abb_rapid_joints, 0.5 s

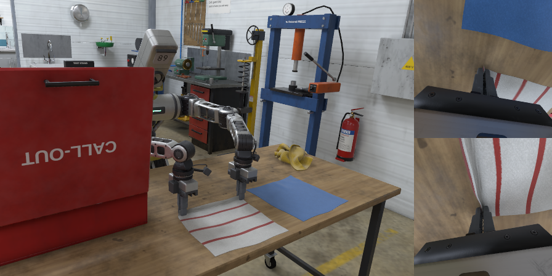R joints 84 11 -79 44 -102 91 -60, 606 -128 16, 3 0 -100, 100 2 3, 4. L joints 90 8 -98 38 96 -84 -59, 612 120 16, 3 0 -100, 100 1 3, 3. Torso joints 292. Base. Camera 1470 -650 573, -78 55 -28, 56 83 5
T_ROB_R: MoveAbsJ [83.7,11.4,-78.9,43.6,-102.1,90.7,-59.6], vmax, fine, tool0;
T_ROB_R: g_MoveTo 4.3;
T_ROB_L: MoveAbsJ [90.3,8.3,-97.7,38.4,95.6,-84.1,-59.4], vmax, fine, tool0;
T_ROB_L: g_MoveTo 3.0;
Set_torso [292.4];
Set_base [0.0,0.0,0.0];

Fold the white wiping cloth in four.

T_ROB_R: MoveAbsJ [82.6,19.0,-77.5,60.6,-101.0,95.0,-50.7], vmax, fine, tool0;
T_ROB_R: g_MoveTo 5.6;
T_ROB_L: MoveAbsJ [93.5,17.0,-99.5,57.8,97.4,-84.7,-49.1], vmax, fine, tool0;
T_ROB_L: g_MoveTo 5.7;
